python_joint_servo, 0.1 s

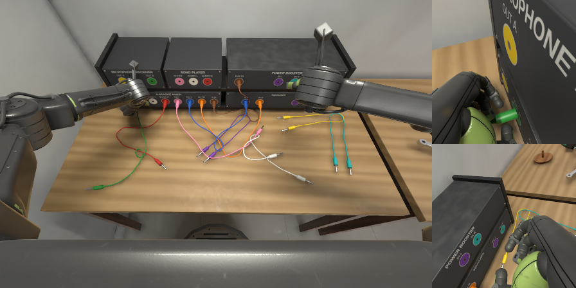R joints 79 53 -86 125 -148 100 -12, 523 -242 269, 71 23 -67, 17 -97 -17, 14, tips 17 27 106, 17 68 108, 6 44 74, -10 40 66, -22 39 59. L joints 74 34 -103 65 44 -66 154, 644 328 56, 50 -15 -86, 0 -99 17, 14, tips 17 -27 106, 17 -68 108, 6 -43 75, -10 -40 66, -22 -39 59. Torso joints 446. Base. Head 0 58. Camera 92 0 640, 52 0 -85, 0 -100 0
right.servo_j([1.386, 0.917, -1.493, 2.178, -2.576, 1.749, -0.217])
right.gripper.move(0.014)
right.move_thumb(0.017, 0.027, 0.106)
right.move_index(0.017, 0.068, 0.108)
right.move_middle(0.006, 0.044, 0.074)
right.move_ring(-0.010, 0.040, 0.066)
right.move_little(-0.022, 0.039, 0.059)
left.servo_j([1.284, 0.597, -1.797, 1.138, 0.769, -1.153, 2.692])
left.gripper.move(0.014)
left.move_thumb(0.017, -0.027, 0.106)
left.move_index(0.017, -0.068, 0.108)
left.move_middle(0.006, -0.043, 0.075)
left.move_ring(-0.010, -0.040, 0.066)
left.move_little(-0.022, -0.039, 0.059)
torso.move(0.446)
base.move(0.000, 0.000, 0.000)
head.move(0.002, 1.017)

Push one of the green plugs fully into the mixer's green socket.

right.move_thumb(0.017, 0.026, 0.106)
right.move_little(-0.022, 0.040, 0.058)
left.gripper.move(0.007)
left.move_thumb(0.017, -0.032, 0.106)
left.move_index(0.017, -0.063, 0.108)
left.move_ring(-0.010, -0.041, 0.065)
left.move_little(-0.021, -0.040, 0.059)
